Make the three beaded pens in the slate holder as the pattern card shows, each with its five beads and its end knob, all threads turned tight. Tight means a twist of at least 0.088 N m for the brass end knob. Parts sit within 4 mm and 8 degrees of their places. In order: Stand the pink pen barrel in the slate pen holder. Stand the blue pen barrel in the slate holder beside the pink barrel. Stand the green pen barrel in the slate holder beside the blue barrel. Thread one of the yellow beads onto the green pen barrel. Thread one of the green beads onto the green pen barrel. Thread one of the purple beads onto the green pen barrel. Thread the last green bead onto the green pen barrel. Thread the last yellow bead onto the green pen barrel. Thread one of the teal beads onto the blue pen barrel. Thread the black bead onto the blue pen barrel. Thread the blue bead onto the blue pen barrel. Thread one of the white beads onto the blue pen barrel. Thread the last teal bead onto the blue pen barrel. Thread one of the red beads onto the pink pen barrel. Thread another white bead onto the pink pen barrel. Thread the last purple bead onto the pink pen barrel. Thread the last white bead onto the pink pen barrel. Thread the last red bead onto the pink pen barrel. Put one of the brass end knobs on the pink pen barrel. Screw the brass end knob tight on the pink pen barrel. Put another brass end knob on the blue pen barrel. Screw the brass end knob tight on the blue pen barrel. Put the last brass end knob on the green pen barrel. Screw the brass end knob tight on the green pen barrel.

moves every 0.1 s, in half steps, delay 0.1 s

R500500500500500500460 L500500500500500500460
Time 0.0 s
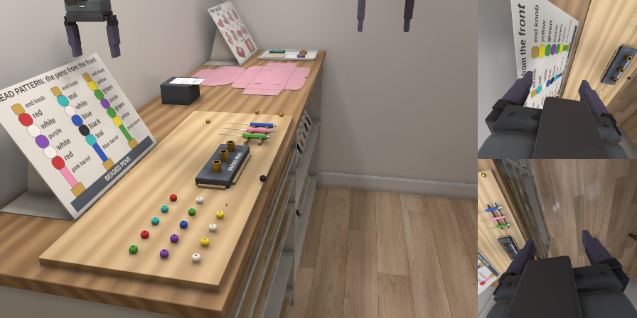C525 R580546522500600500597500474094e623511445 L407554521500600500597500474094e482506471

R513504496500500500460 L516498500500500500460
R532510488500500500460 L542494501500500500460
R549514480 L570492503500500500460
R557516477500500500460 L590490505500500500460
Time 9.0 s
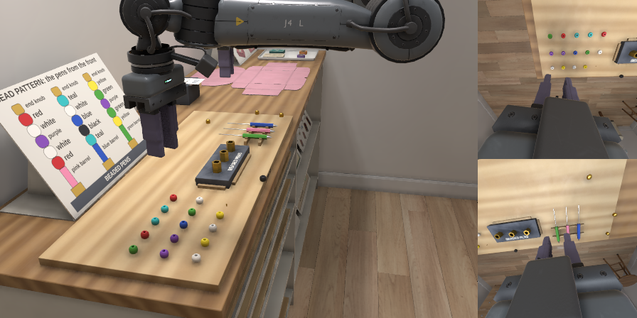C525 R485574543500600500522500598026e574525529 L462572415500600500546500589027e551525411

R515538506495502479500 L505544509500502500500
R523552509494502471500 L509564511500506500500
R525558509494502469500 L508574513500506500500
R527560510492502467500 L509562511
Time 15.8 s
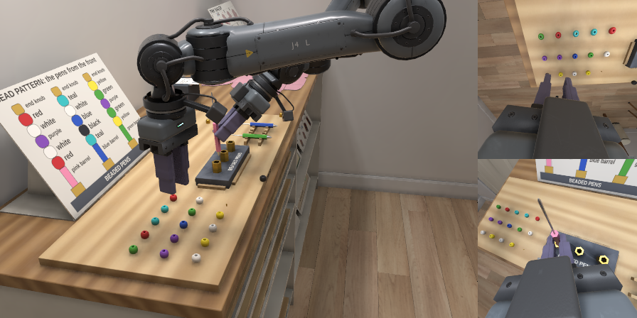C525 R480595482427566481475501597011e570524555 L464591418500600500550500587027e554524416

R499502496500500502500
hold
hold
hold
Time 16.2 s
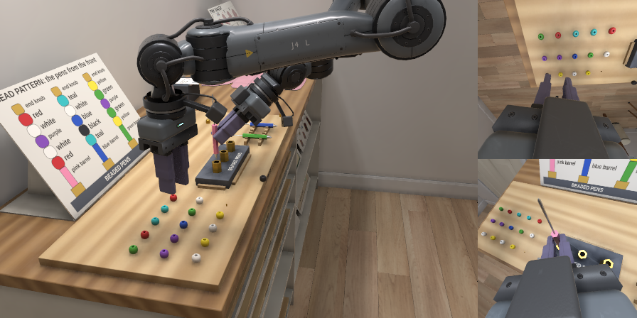C525 R479595481426564481475500597011e570524555 L464591418500600500550500587027e554524416

R500510500
R498520500e490500497
R498526500
R500526502
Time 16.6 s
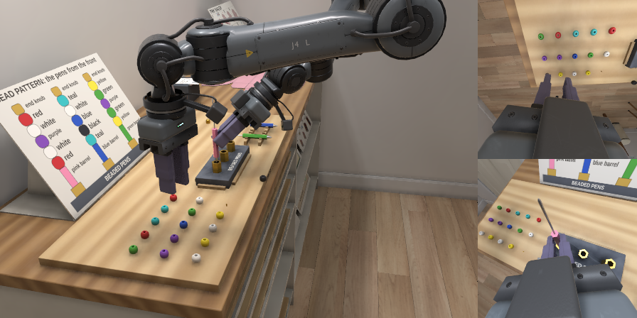C525 R479599481426564481475500597011e569524553 L464591418500600500550500587027e554524416

R502530500
R500532500
R500528500
R500520500
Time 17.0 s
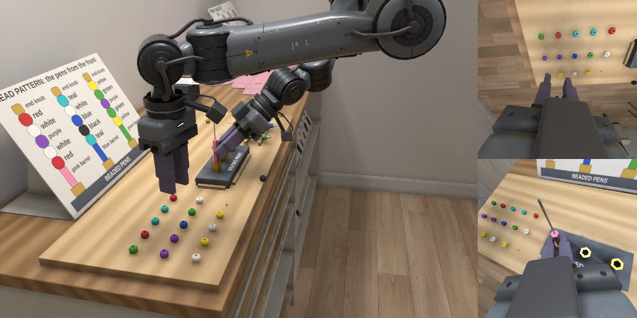C525 R479605481426564481475500597011e568525550 L464591418500600500550500587027e554524416

hold
R500502500
hold
hold
R500500500500500500514
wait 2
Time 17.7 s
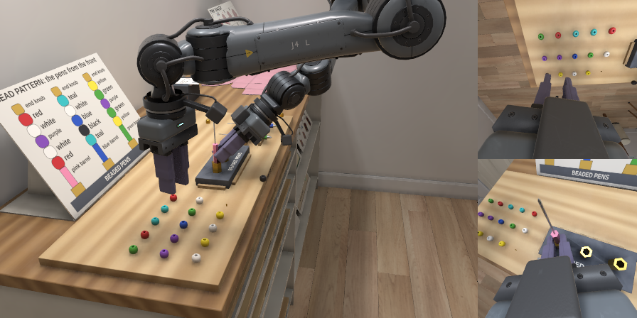C525 R479607482426564481475500597011e567525550 L464591418500600500550500587027e554524416

hold
hold
hold
R510492503
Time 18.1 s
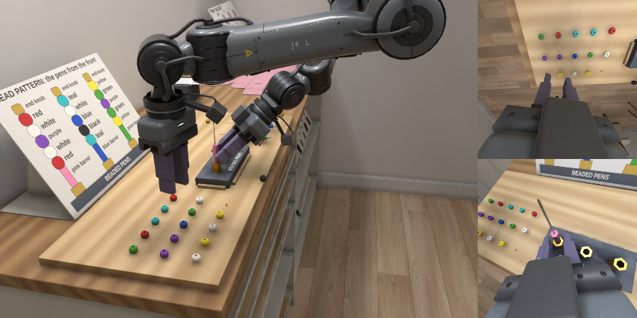C525 R479607482426564481475500597025e567525550 L464591418500600500550500587027e554524416

R527476508
R540472519501502494500
R538478533500504486500
R526490546499506478500
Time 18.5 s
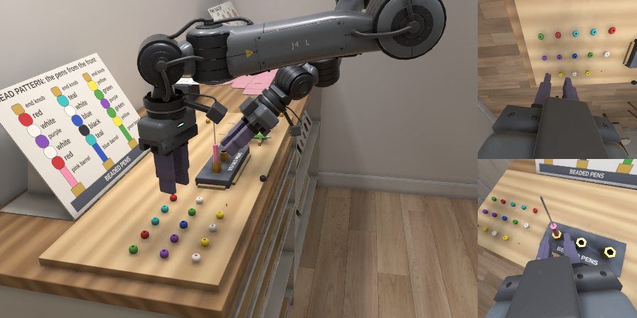C525 R486601486429568482476501597025e574523557 L464591418500600500550500587027e554524416

R515502554500508472500e504488547
R511510556500508468500
R509512558500508466500
R511512558501508464500
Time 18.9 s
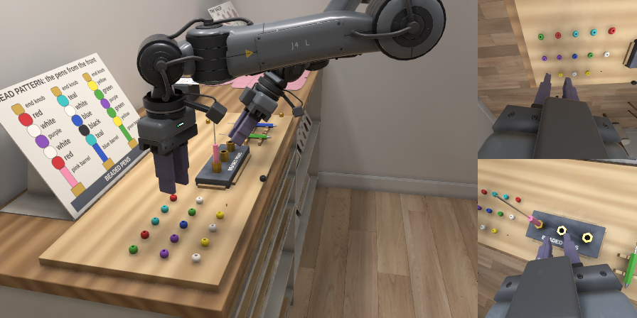C525 R490603498446583485483507598025e575520566 L464591418500600500550500587027e554525416

R511510556500508466500
R511510556500508466500
R511510556500508466500
R511510558500510466500
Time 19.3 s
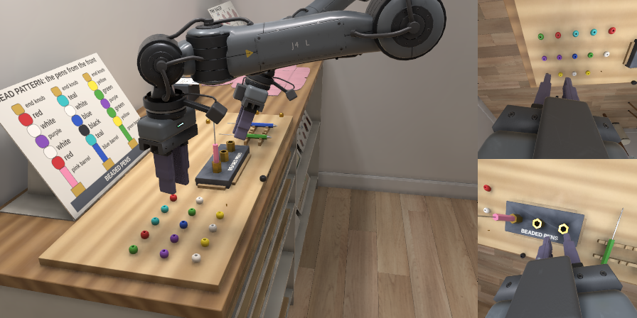C525 R492605511469594488492510599025e576519568 L464591418500600500550500587027e554525416

R513510558501510464500
R513508556501508464500
R513508556501508464500
R513508556500510466500
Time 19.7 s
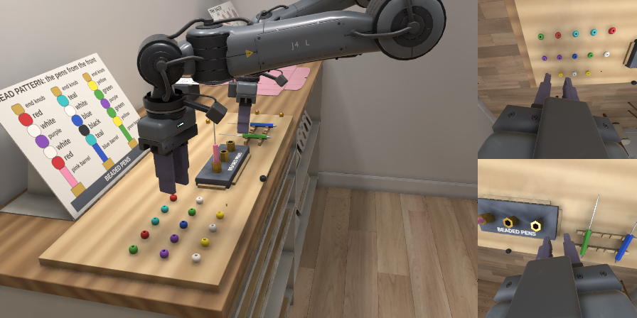C525 R495607524494599490501510599025e575523556 L464591418500600500550500587027e554525416

R511508554500510466500
R513506554499508464500
R511506552499508464500
R512506550501508464500
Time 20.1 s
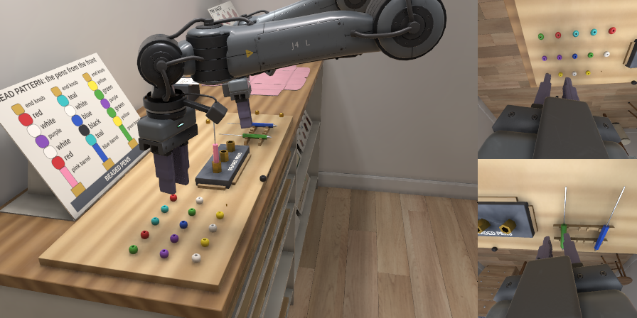C525 R498608537520597489511509599025e563526541 L464591418500600500550501587027e554525416

R512504550501508464500
R512502550501508464500
R510502552500508466500
R510502552500510466500
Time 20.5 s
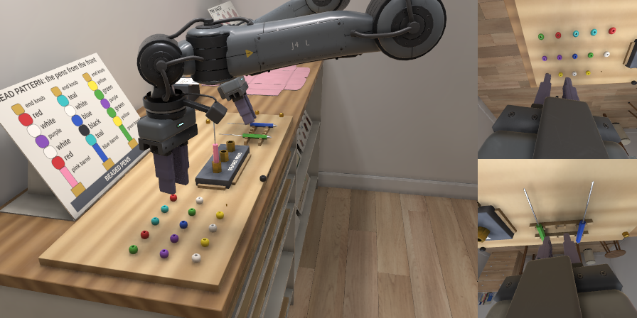C525 R501609549544589486520505598025e546524540 L464591418500600500550501587027e554525416

R510502552500508466500
R507500541502506472500
R505498527500504482500
R502500512499502492500
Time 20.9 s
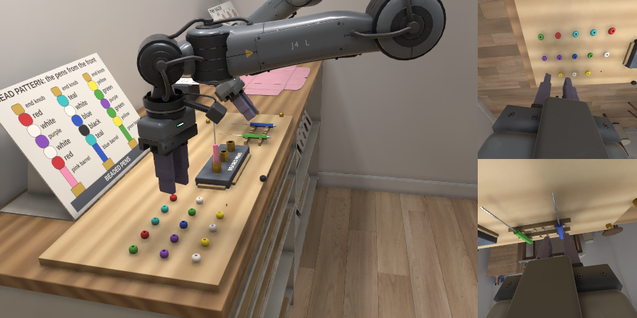C525 R503609558561578483525501597025e535520549 L464591418500600500550500587027e554525416

R501500506501502496500
hold
hold
hold
R508510497
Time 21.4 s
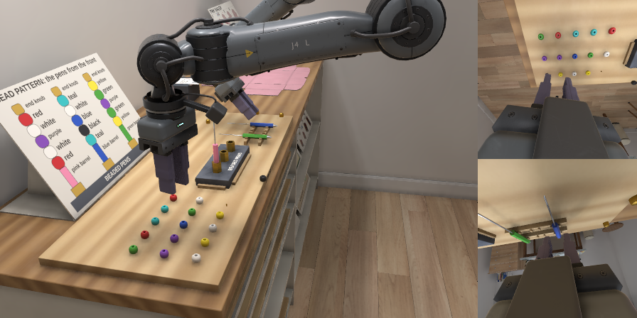C525 R503609559562576483526500596025e534519551 L464591418500600500550500587027e554525416

R517520496
R521526495
R521526495
R517520496
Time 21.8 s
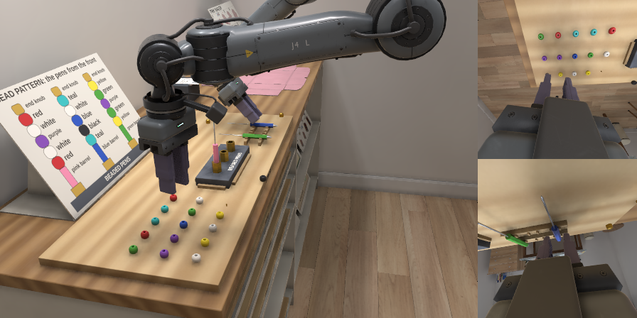C525 R507613558562576483526500596025e536520552 L464591418500600500550500587027e554525416

R510512497
R504506499
hold
hold
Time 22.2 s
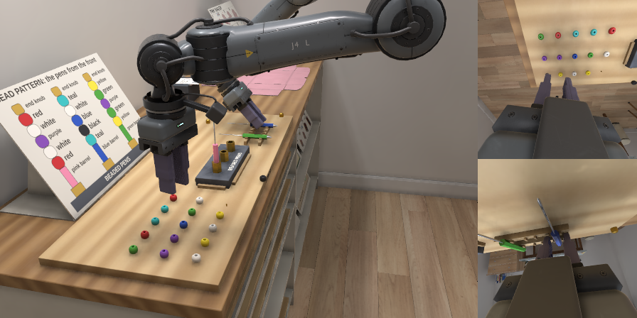C525 R509616557562576483526500596025e537520553 L464591418500600500550500587027e554525416

R498500500500500500495
hold
R500498500500500500495
hold
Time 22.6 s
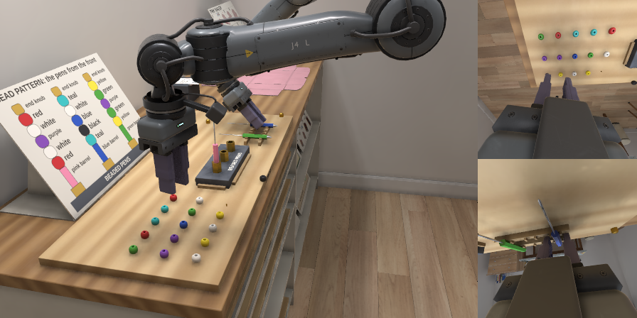C525 R509616557562576483526500597020e537520553 L464591418500600500550500587027e554525416

R500500500500500500495
hold
hold
hold
R500500500500500500495
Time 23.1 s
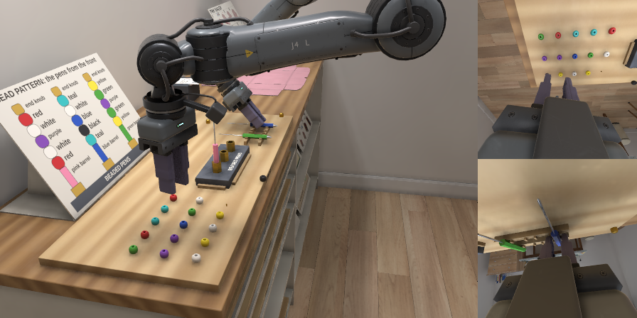C525 R509616557562576483526500597015e537520553 L464591418500600500550500587027e554525416

hold
R500500500500500500496
hold
hold
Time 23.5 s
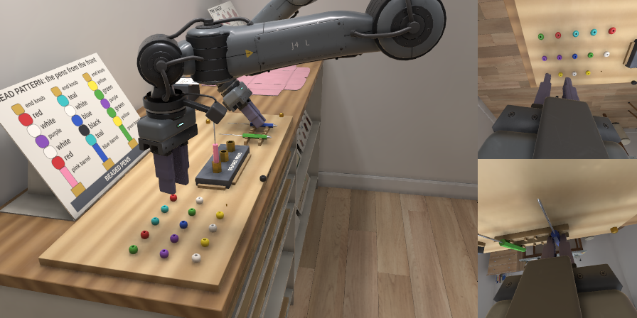C525 R509616557562576483526500597012e537520553 L464591418500600500550500587027e554525416

hold
R497480492499498504500
R494460485499498508500
R493466473500496518500
R488478464500492528500
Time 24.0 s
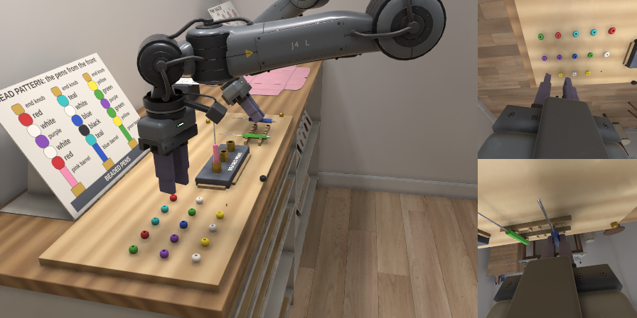C525 R507610554556581484524502597012e543523543 L464591418500600500550500587027e554525416

R485482458502490533500e568516438
R482482455500490534500e573512451
R482484453499492536500e569506468
R480484453499492536500e570504487
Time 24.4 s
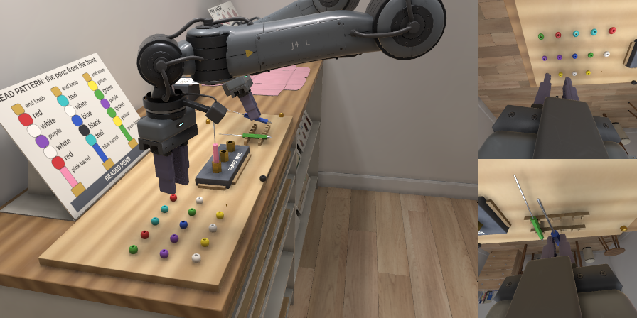C525 R503606544533594488516507598012e558526532 L464591418500600500550500587027e554524416

R480482453499490536500e572502507
R480482453499490536500e571500531
R480482455499492536500e569494557
R478480453497492536500e564488581
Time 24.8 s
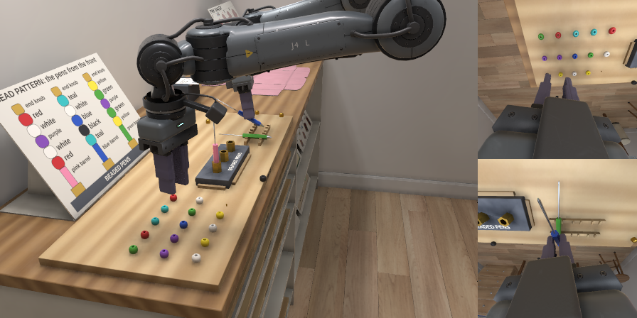C525 R498602534508599490506509599012e574526539 L464591418500600500550500587027e554525416

R480480451497490536500
R480480453497490536500
R480480453497490536500
R480482451499492536500
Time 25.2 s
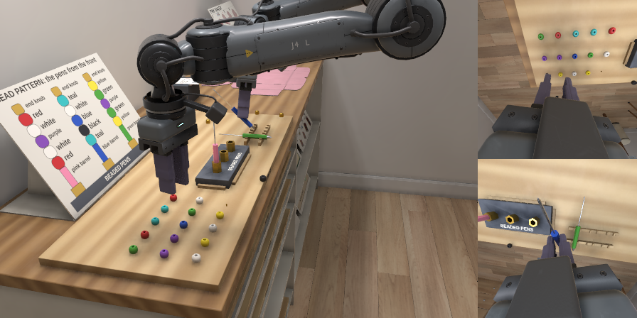C525 R494597523482598489496511599012e583521559 L464591418500600500550500587027e554524416

R480484453499492538500
R482488455499490538500
R481492457499492536500
R480494455501492536500
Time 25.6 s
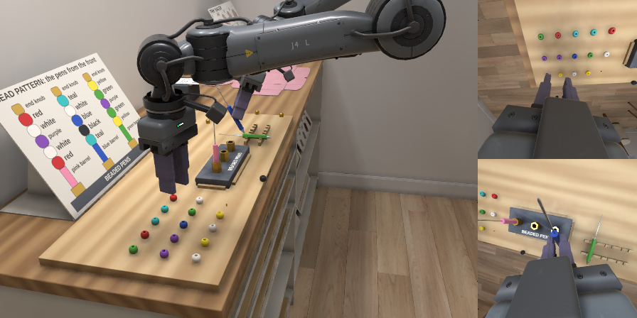C525 R490594511456589486486509599012e582517572 L464591418500600500550500587027e554524416

R478498455501492536500
R477502457501492536500
R479506457501492536500
R483508458502492534500
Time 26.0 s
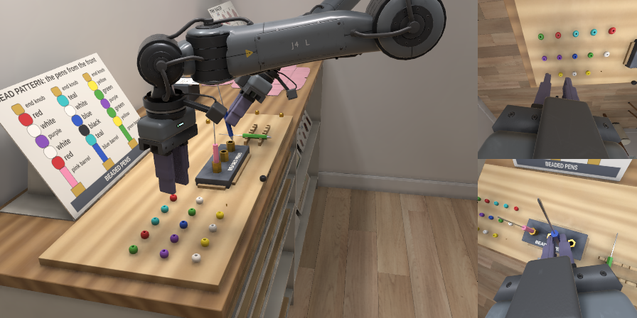C525 R485594501435574483478504598012e580519568 L464591418500600500550500587027e554524416

R488506468501494526500
R492504481500496516500
R495504493
R498502498500500502500
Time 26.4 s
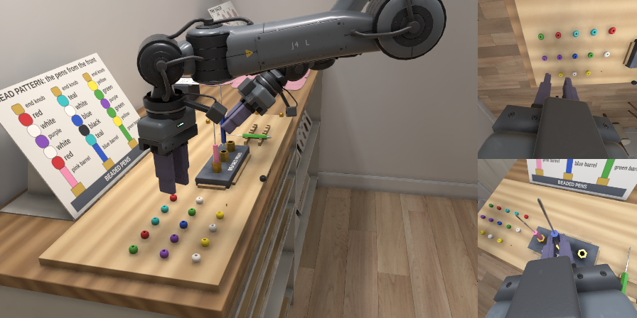C525 R483595496426564481475500597012e579520563 L464591418500600500550500587027e554524416

hold
hold
R500512502
R500522502
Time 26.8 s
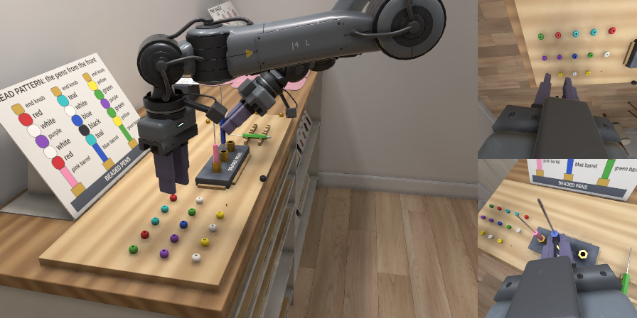C525 R483596496426564481475500597012e579520563 L464591418500600500550500587027e554524416

R500524500
R500526500
R500530500
R498532500
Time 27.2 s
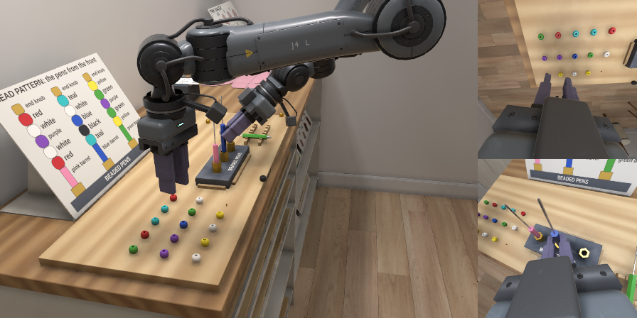C525 R483602496426564481475500597012e578522560 L464591418500600500550500587027e554524416

R500528500
R500520500
R500510500
hold
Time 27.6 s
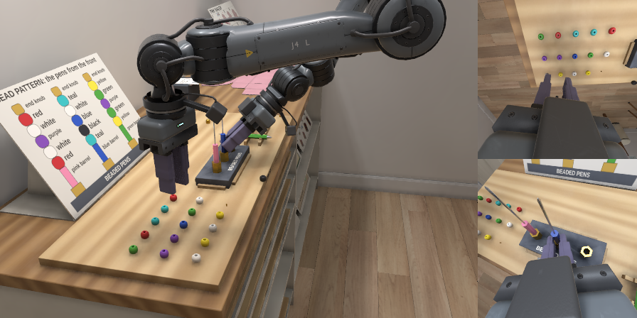C525 R483607496426564481475500597012e577522558 L464591418500600500550500587027e554524416

hold
R500500500500500500514
hold
hold
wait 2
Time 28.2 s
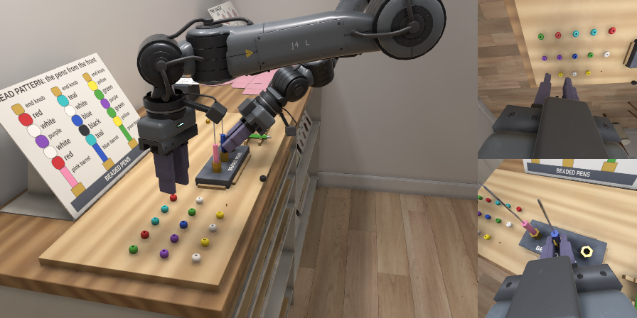C525 R483607496426564481475500597026e577522558 L464591418500600500550500587027e554524416

hold
R504498502
R519484507
R535472511500500498500
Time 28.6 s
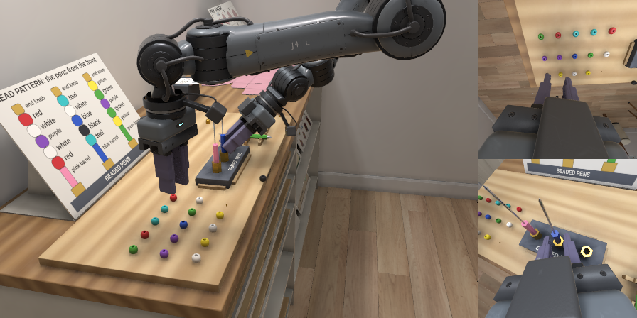C525 R484606496426564481475500597026e578522560 L464591418500600500550500587027e554524416

R536474519501502490500
R527484526500504482500
R515496528499506474500 L498500500
R508508529500508468500e491494523
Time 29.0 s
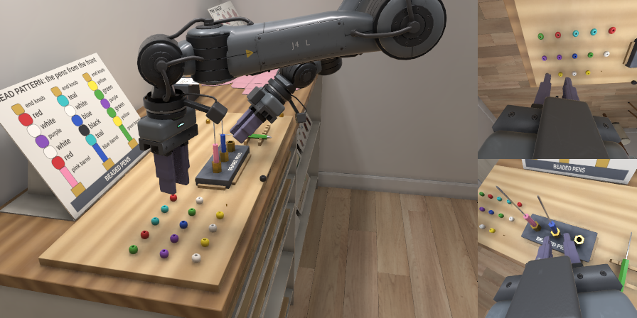C525 R491601501432572482477503597026e583519566 L464591418500600500550500587027e554524416

R502510529500510466500
R502510531500510466500
R504510531500508466500
R504512531500508466500
